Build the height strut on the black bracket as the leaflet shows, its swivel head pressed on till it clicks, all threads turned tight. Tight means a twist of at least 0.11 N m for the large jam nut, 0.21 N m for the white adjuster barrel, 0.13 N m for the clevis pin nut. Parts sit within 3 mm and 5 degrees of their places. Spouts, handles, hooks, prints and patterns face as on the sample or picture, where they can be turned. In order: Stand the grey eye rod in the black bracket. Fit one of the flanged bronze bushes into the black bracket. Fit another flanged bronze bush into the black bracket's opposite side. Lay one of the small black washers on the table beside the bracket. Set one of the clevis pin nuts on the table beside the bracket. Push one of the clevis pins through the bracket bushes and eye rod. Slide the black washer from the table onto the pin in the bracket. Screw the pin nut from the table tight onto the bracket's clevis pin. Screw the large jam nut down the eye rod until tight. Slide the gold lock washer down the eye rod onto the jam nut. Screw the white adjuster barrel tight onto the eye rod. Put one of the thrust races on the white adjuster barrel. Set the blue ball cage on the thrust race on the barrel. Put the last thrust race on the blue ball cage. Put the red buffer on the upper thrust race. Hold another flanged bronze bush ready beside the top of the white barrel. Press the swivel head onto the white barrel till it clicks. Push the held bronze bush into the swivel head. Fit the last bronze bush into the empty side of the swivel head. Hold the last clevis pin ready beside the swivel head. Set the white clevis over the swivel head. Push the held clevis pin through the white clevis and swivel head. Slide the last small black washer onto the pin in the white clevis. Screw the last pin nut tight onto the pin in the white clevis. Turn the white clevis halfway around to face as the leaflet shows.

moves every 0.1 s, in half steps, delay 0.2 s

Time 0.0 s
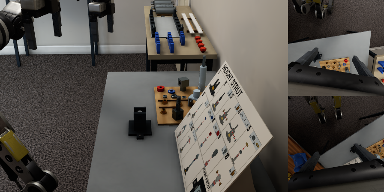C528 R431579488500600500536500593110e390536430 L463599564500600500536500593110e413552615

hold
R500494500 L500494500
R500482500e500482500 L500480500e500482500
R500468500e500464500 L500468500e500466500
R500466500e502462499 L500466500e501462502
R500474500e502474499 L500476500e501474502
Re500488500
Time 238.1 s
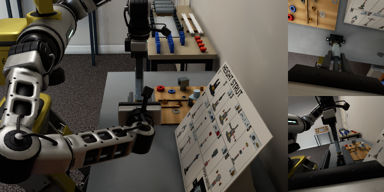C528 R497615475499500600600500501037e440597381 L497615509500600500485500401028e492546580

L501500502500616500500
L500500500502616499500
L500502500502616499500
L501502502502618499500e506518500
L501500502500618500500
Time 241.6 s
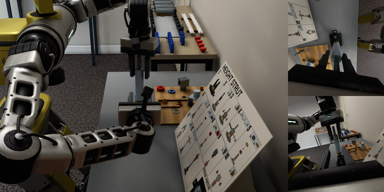C528 R497615475499500600600500501037e440597381 L497616509500600500403500523040e497558581

L500500500500384500500
L500500500500384500500
L500500500500384500500
L500500500500384500500e487468494
L500500500500384500500
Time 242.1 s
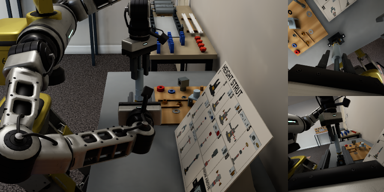C528 R497615475499500600600500501037e440597381 L497615509500600500436500423040e494552581

L500498500500384500500
L500500500500384500500
L500500500502382499500
L497500499501386502500e482464486
L500500500500406500500
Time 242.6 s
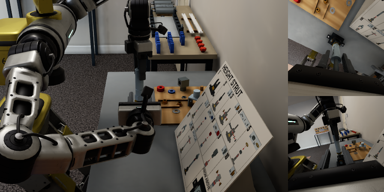C528 R497615475499500600600500501037e440597381 L497616509500600500541500409040e491543579

L500500500500430500500
L500500500500462500500
L500500500500488500500
L500500500
hold
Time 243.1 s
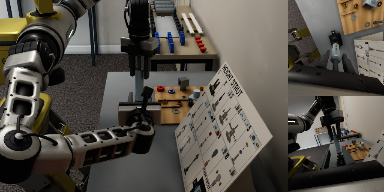C528 R497615475499500600600500501037e440597381 L497616509500600500588500453040e487537577

L500500500500502500484
L500500500500510500500
L500500500500526500500
L500500500500562500500
L500500500500598500500
L500500500500614500500
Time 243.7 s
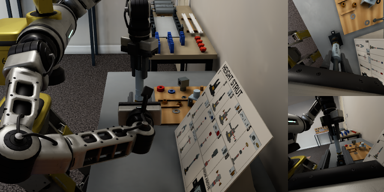C528 R497615475499500600600500501037e440597381 L497616509500600500584500445027e488537577

L500500500500616500500
L500500500500616500500
L500500500500618500500
L501500502501618502500
L501500502501616502500e508524505
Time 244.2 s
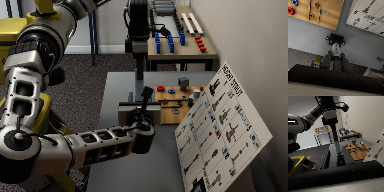C528 R497615475499500600600500501037e440597381 L497616509500600500496500400027e492546580

L501500502500616500500
L500500500500616500500
L500500500500616500500
L500500500500618500500
L501500502500618500500e506516498
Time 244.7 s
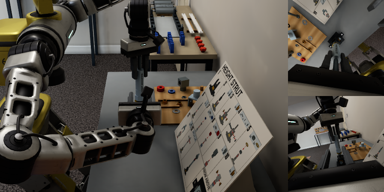C528 R497615475499500600600500501037e440597381 L497616509500600500409500459027e495554581

L501500502500616500500
L501500502500616500500
L500500500500618500500
L500500500500618500500
L500500500500616500500
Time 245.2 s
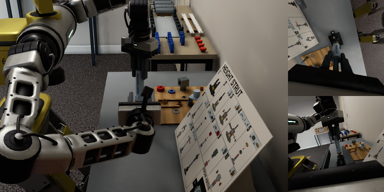C528 R497615475499500600600500501037e440597381 L497616509500600500423500564027e497560582

L500500500500616500500e503512497
L500500500500616500500
L500500500500618500500
L500500500500614500500
L500500500502594499500
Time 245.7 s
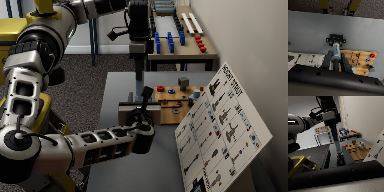C528 R497615475499500600600500501037e440597381 L497616509500600499524501597027e498566581

L500500500502570499500
L501500502502538499500
L501500502500512500500
hold
L500500500502500499500
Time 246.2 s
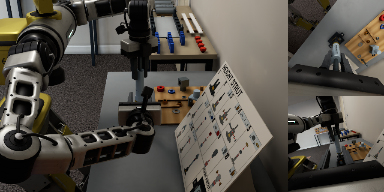C528 R497615475499500600600500501037e440597381 L497616509500600500584500555027e499569581

hold
L500500500502498499512
L501500502500490500500
L500500500500476500500
L500500500500438500500e497484499
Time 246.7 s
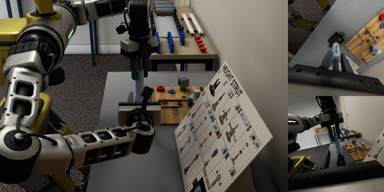C528 R497615475499500600600500501037e440597381 L497616509500600500584500554040e499569581

L500500500500402500500
L500500500500386500500
L498500501501384502500
L500500500500384500500
L500500500500384500500e495478498
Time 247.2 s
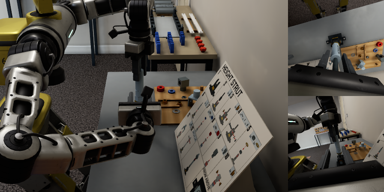C528 R497615475499500600600500501037e440597381 L497616509500600500532500595039e499566581

L500500500500384500500
L500498500500382500500
L500500500500382500500
L500500500500384500500
L500500500500384500500e493474498
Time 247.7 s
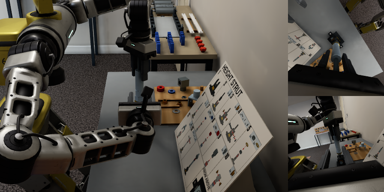C528 R497615475499500600600500501037e440597381 L497616509500600500438500579039e497561581

L500500500500384500500
L500500500500384500500
L500500500500382500500
L500498500500382500500
L500500500500384500500e489470494
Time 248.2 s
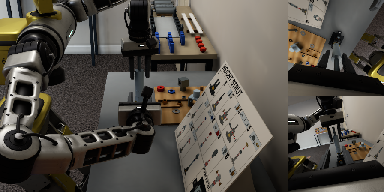C528 R497615475499500600600500501037e440597381 L497616509500600500405500468039e496555581

L500500500500384500500
L500500500500384500500
L500500500502384499500
L500500500502384499500
L499500498500384500500e483466489
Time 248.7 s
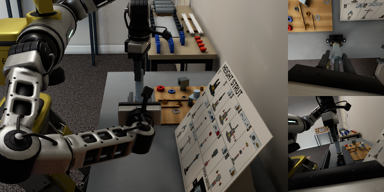C528 R497615475499500600600500501037e440597381 L497616509500600499487499401039e493548580

L500500500500386500500
L500498500500404500500
L500498500500430500500
L500500500500462500500
hold
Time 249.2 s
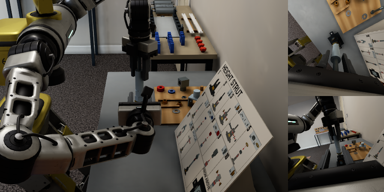C528 R497615475499500600600500501037e440597381 L497616509500600500579500439039e489539577

hold
L500500500500510500484
L500500500500526500500
L500500500500560500500
L500502500500592500490
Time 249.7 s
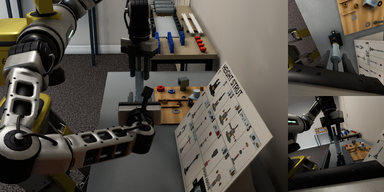C528 R497615475499500600600500501037e440597381 L497616509500600500587500451038e488538577

L500502500500606500490
L501502502500610500490
L501502502500610500500
L500502500500610500500
L500502500500610500500e510522503
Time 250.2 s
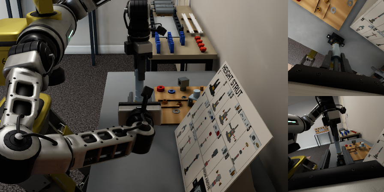C528 R497615475499500600600500501037e440597381 L497616509500600500523500403027e492545579

L501502502501608502500
L501502502500610500500
L501502502500610500500
L501502502502610499500
L501502502502610499500
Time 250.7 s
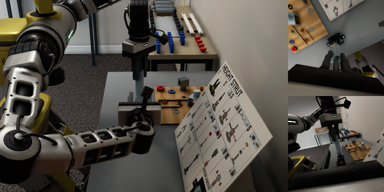C528 R497615475499500600600500501037e440597381 L497617509500600499427499431027e495553581

L501502502502610499500e505516502
L501502502502608499500
L501502502502608499500
L501502502502610499500
L501502502500610500500
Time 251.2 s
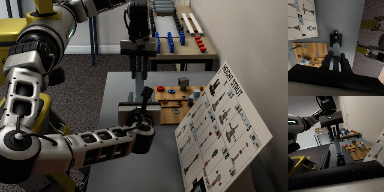C528 R497615475499500600600500501037e440597381 L497617509500600499404500528027e497559581

L503502501500606500500e503512497
L503502501502590499500
L500502500502570499500
L501502502500560500500
L501500502500556500500
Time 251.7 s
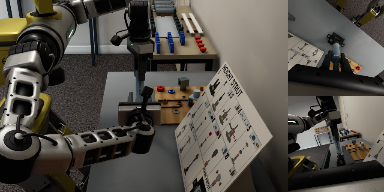C528 R497615475499500600600500501037e440597381 L497617509499600500470500596027e498564581

L501502502500554500500
L500502500502554499500
L502502499502554499500
L503502501500552500500
L501500502500534500500
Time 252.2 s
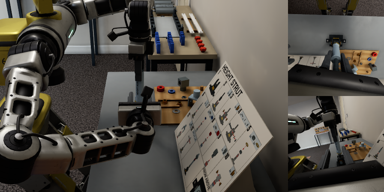C528 R497615475499500600600500501037e440597381 L497617509500600500523500597027e499566581

L498500501502514499500
hold
hold
L501500502500514500500
L501500502500528500500
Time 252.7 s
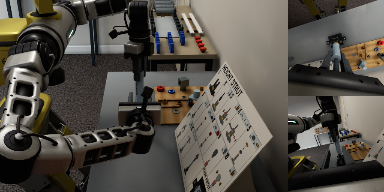C528 R497615475499500600600500501037e440597381 L497617509500600500546500589027e499567581

L501500502500546500500
L501500502500556500500
L501500502500540500500
L501500502500518500500
hold
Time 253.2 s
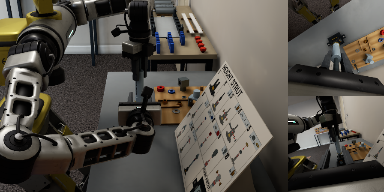C528 R497615475499500600600500501037e440597381 L497617509500600500569500573028e499569581

hold
L501500502502514499500e500496500
L501500502502528499500
L501500502500544500500
L501500502500556500500
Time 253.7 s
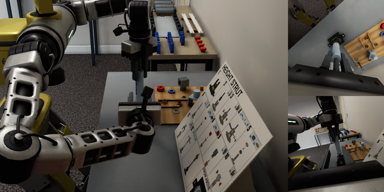C528 R497614475499500600600500501037e440597381 L497617509500600500576500565028e499569581

L501500502500542500500
hold
hold
L501500502500502500511
hold
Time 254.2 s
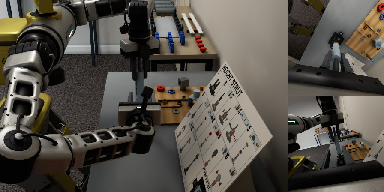C528 R497615475499500600600500501037e440597381 L497617509500600500592500538027e499570581

hold
L499500498
L499500498500496500500
L500500500500476500500
L500500500500452500500
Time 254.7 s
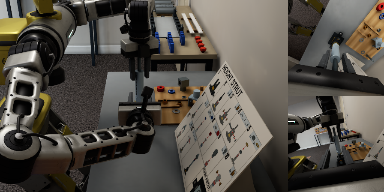C528 R497615475499500600600500501037e440597381 L497617509500600500593500538038e499570581

L500500500500424500500e497484503
L500500500500402500500
L500500500500394500500
L500500500502392499500
L500500500500390500500
